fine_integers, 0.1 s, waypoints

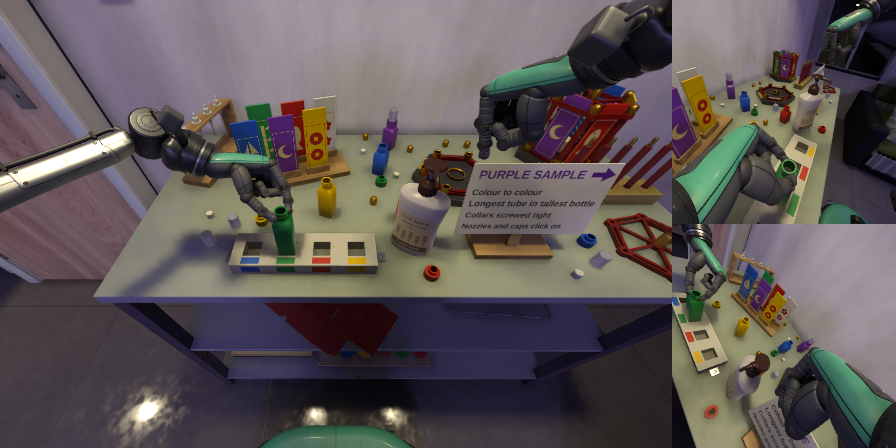R 486 -221 1051, -1 -1 -100, 87 49 -2, 0, tips 21 44 80, 17 48 125, 6 43 74, -10 40 66, -22 39 60. L 477 99 935, -51 -49 -71, -69 72 -1, 8, tips 16 -30 124, 16 -62 126, 7 -45 63, -10 -43 56, -22 -42 51. Base. Head 0 40. Camera 145 0 1277, 66 0 -75, 0 -100 0
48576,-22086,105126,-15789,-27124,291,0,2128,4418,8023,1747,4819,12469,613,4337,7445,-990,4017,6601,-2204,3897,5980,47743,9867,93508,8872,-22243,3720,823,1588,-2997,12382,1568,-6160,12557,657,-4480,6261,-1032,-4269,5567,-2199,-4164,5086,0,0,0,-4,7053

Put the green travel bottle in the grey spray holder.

48626,-22056,105166,-15712,-27197,160,0,2140,4387,8017,1748,4808,12480,604,4303,7432,-991,4011,6634,-2198,3899,5972,47666,9865,92870,8821,-22289,3723,0,1799,-4692,11822,1840,-4410,11944,651,-4429,6329,-1045,-4296,5532,-2157,-4163,5088,8,0,-1,-78,6997
